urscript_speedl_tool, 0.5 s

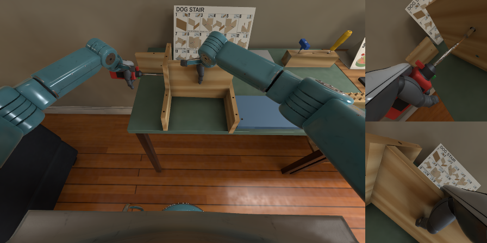R 77 431 523, -1 100 2, 4 -2 100, 11, tips 16 23 124, 21 49 125, 4 50 125. L -232 468 530, 0 100 -6, -7 -6 -100, 0, tips 20 -24 126, 20 -37 102, 5 -34 91. Base. Camera 1366, 0 83 56, 100 0 0

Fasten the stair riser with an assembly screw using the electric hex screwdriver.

speedl(in_tool([0.000, 0.000, 0.000, 0.00, 0.00, 0.00]), a=5) # right
rq_move(255) # right
set_thumb([0.000, 0.000, 0.000]) # right
set_index([0.000, 0.000, 0.000]) # right
set_middle([0.000, 0.000, 0.000]) # right
speedl(in_tool([0.015, -0.001, 0.001, 0.00, 0.00, 0.00]), a=5) # left
rq_move(255) # left
set_thumb([0.000, 0.000, 0.000]) # left
set_index([0.000, 0.000, 0.000]) # left
set_middle([0.000, 0.000, 0.000]) # left
set_base([0.000, 0.000, 0.000])
